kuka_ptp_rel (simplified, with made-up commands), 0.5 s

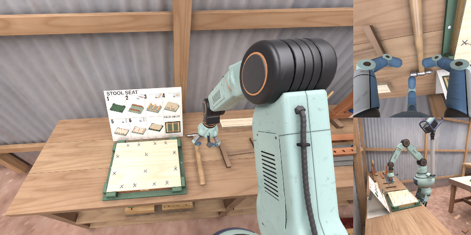R joints -3 35 110 -1 30 -47, 467 22 894, 0 0 -100, 64 77 0, 46, tips 0 -31 133, 27 15 132, -27 15 132. Torso joints 313. Base. Head -5 48. Camera 48 203 1564, 67 -6 -74, -9 -100 0

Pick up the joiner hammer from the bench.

PTP_REL {A1 -4.65, A2 -1.56, A3 3.87, A4 -0.48, A5 -2.10, A6 -26.24}
GRIP(46.2)
